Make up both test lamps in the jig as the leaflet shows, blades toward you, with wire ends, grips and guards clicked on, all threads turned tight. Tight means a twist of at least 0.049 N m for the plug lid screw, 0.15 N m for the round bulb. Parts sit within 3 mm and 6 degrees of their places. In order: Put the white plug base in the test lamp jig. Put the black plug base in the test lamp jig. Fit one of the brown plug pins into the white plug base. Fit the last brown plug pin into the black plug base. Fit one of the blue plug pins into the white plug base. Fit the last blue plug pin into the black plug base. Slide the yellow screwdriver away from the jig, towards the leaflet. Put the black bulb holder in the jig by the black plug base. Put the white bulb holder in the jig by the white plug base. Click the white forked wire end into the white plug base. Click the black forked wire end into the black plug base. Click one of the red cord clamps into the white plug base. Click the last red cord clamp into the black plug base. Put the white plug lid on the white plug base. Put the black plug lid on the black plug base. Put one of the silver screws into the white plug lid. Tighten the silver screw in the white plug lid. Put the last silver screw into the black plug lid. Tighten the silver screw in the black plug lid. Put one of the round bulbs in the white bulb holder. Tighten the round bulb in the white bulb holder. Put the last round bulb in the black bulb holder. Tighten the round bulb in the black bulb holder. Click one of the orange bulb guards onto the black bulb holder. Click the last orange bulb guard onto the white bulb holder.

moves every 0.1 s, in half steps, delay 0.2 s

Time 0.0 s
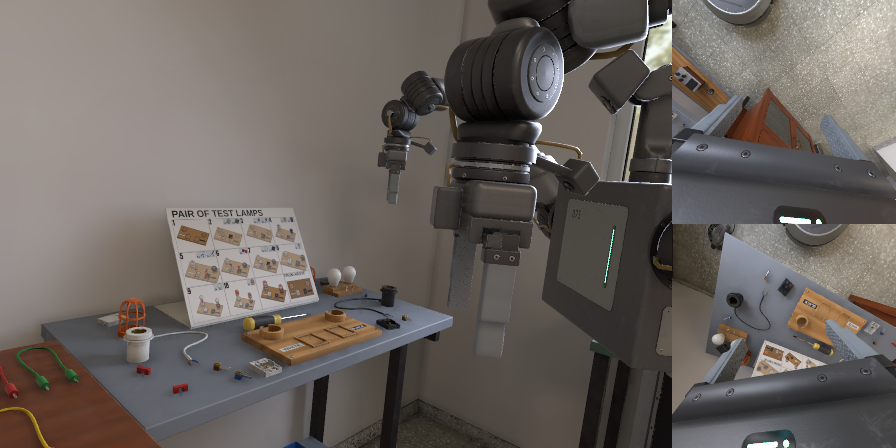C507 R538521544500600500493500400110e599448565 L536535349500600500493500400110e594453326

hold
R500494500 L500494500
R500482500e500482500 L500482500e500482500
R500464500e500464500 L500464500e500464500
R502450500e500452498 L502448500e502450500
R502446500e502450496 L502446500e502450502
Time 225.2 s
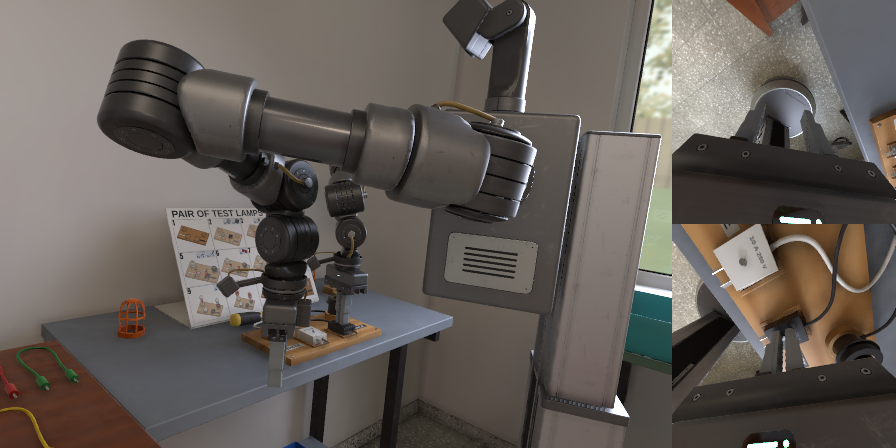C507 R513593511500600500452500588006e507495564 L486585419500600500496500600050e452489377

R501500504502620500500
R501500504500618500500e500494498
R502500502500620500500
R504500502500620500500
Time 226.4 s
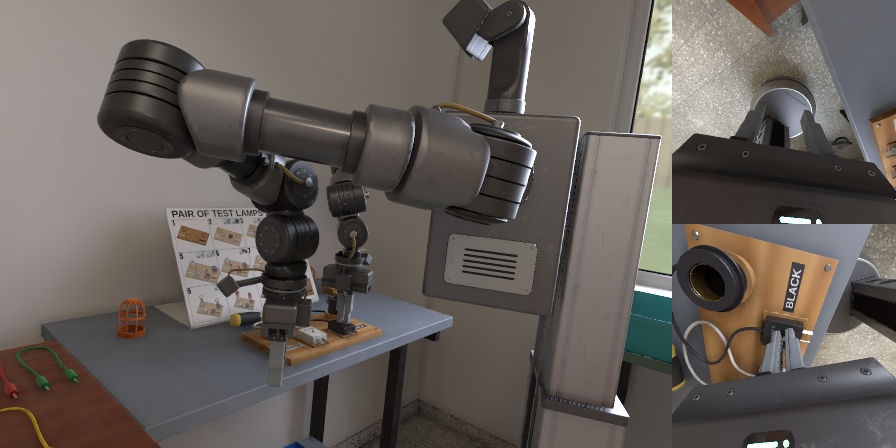C507 R514593512500600500591500460006e507494565 L486585419500600500496500600050e452489377

R502500498500614500500
R502500498500572500500
R502500498500532500500
R500500500
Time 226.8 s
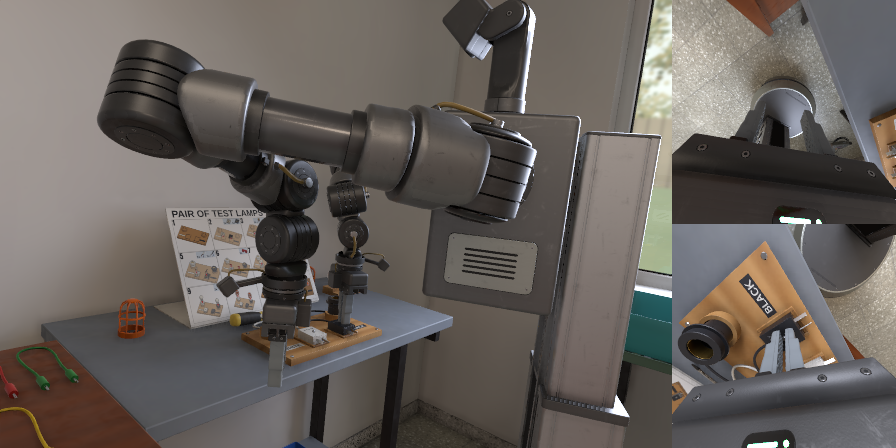C507 R514593512500600500536500407006e507493564 L486585419500600500496500600050e452489377

hold
hold
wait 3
R502502500
hold
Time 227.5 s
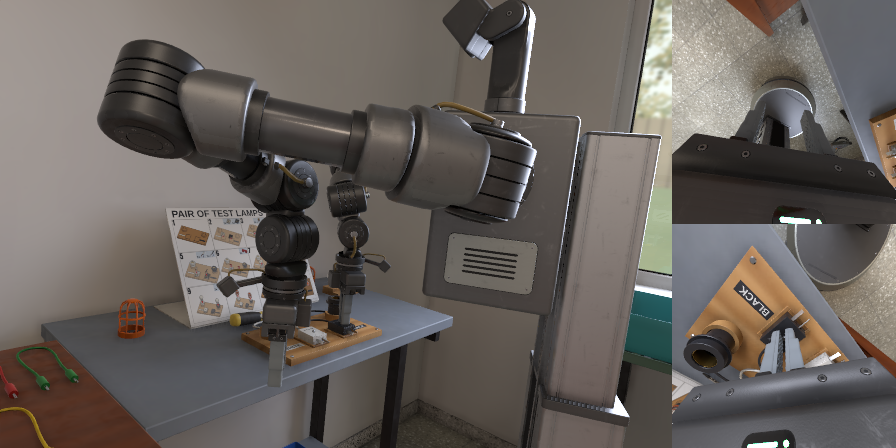C507 R514593511500600500530500405006e507493564 L486585419500600500496500600050e452489377

hold
R502500502500500500510
R502500502500500500507
hold
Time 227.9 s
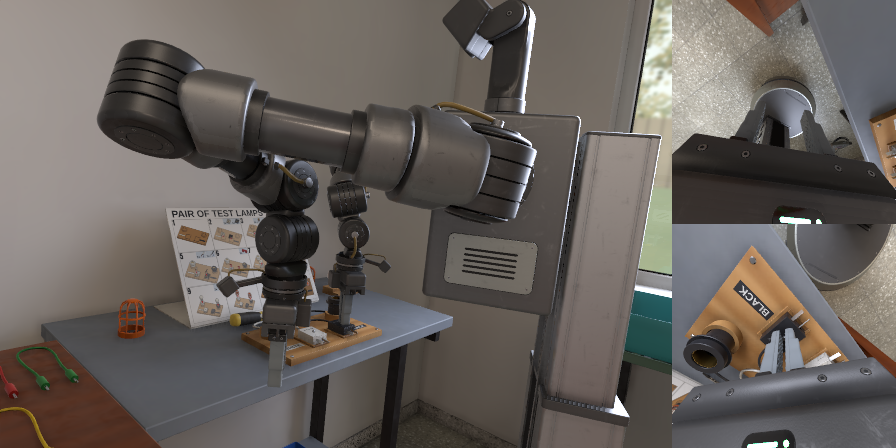C507 R514593511500600500530500405006e507493564 L486585419500600500496500600050e452489377

hold
R498500498500494500500
R498500500500454500500e500496500
R498500502500412500500
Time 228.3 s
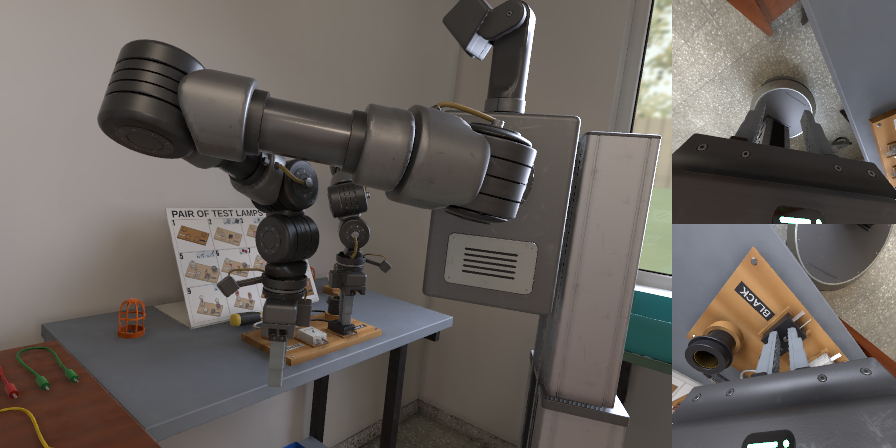C507 R514593512500600500531500405013e507493564 L486585419500600500496500600050e452489377

R498500502500388500500
R498500502500382500500e502502502
R496500501500380500500
R496498501500380500500
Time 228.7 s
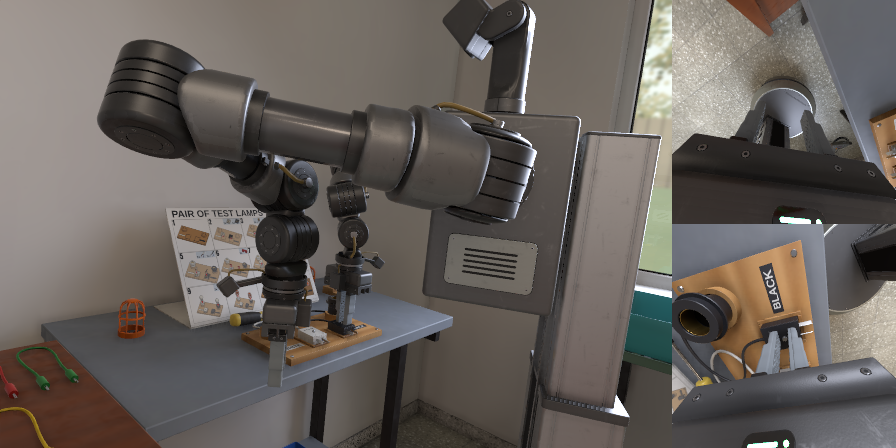C507 R514593512500600500579500438013e507494564 L486585419500600500496500600050e452489377

R496500500500380500500
R496500500500380500500e499502496
R496500498500382500500
R496498498500380500500
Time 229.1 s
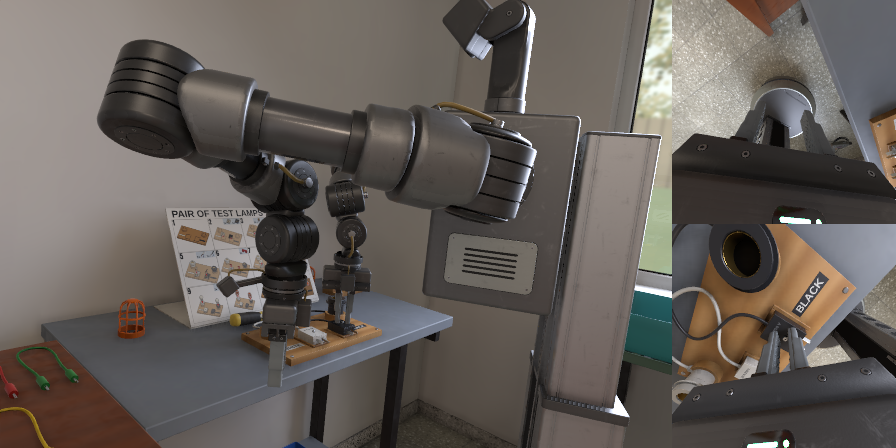C507 R513593512500600500599500516013e508494565 L486585419500600500496500600050e452489377

R496500498500382500500e498500498
R498500498500380500500
R498500498500380502500
R499500496500380502500
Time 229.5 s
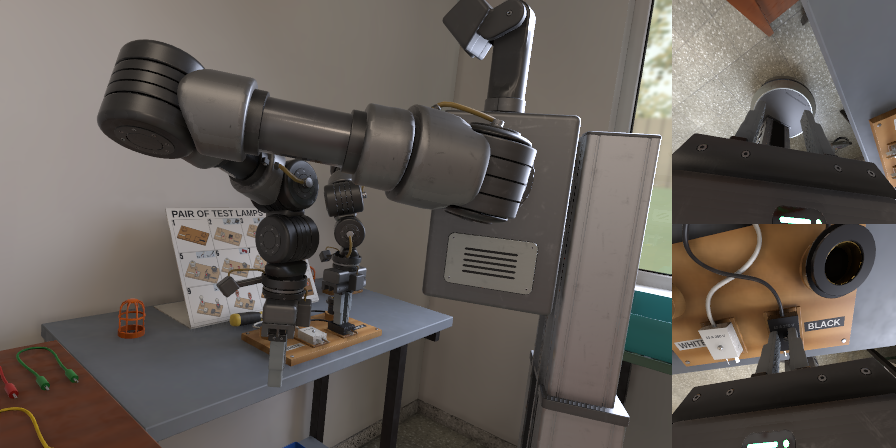C507 R512593512500600500555500583013e507494565 L486585419500600500496500600050e452489377

R500500496500382500500e497496496
R500500496500382500500
R500498498500380500500
R502500498500380500500
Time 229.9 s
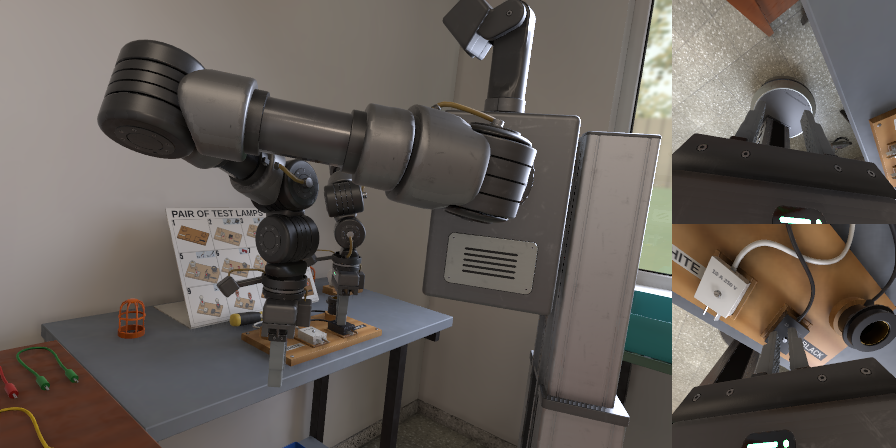C507 R512593511500600500476500597013e507495564 L486585419500600500496500600050e452489377

R504500499500382500500
R504500499500382500500e498500498
R502500498500380500500
R502500498500380500500
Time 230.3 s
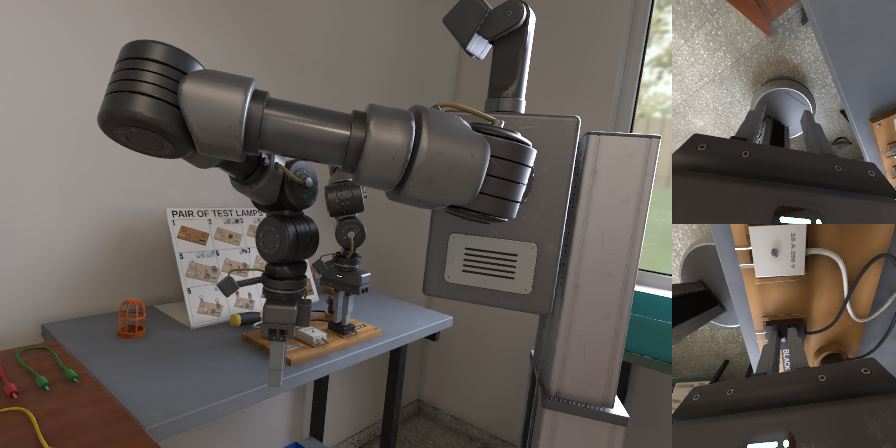C507 R513593510500600500412500548013e507496564 L486585419500600500496500600050e452489377

R504500500500382500500e501500504
R504498502500380500500
R502500502500382500500
R502500502500382500500
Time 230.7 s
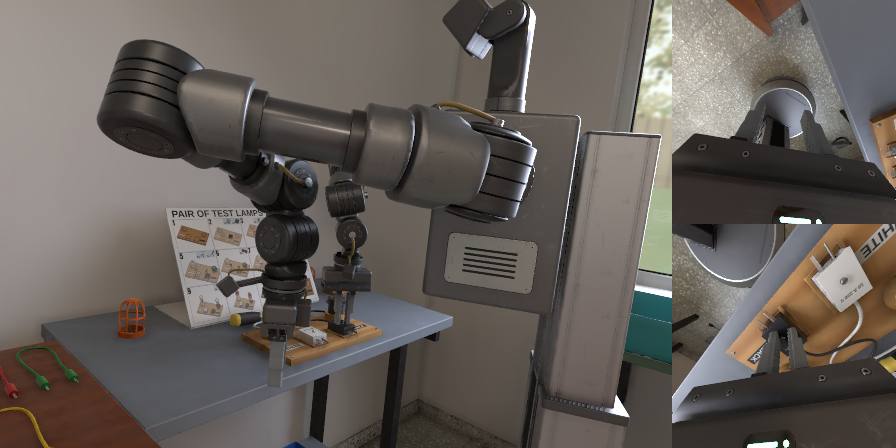C507 R513593510500600500406500467013e507496564 L486585419500600500496500600050e452489377

R502500502500380500500e503498506
R502500502500388500500
R502500500500428500500
R500498500500468500500
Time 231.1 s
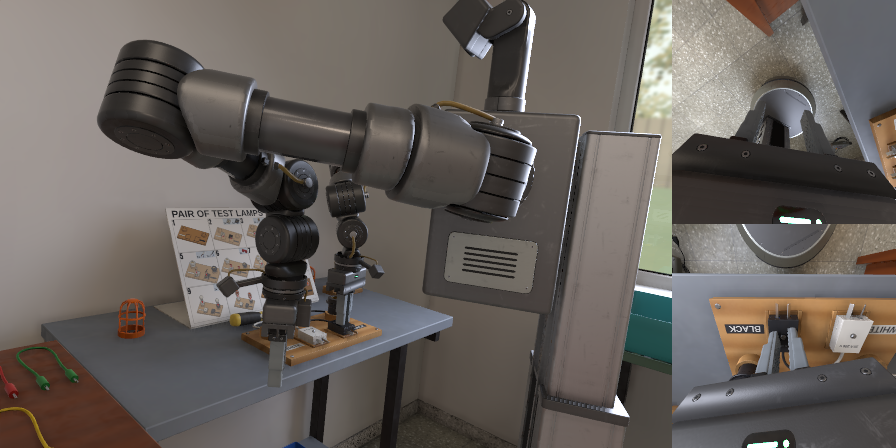C507 R513593511500600500460500409013e507496565 L486585419500600500496500600050e452489377

hold
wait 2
R500500500500502500487
hold
hold
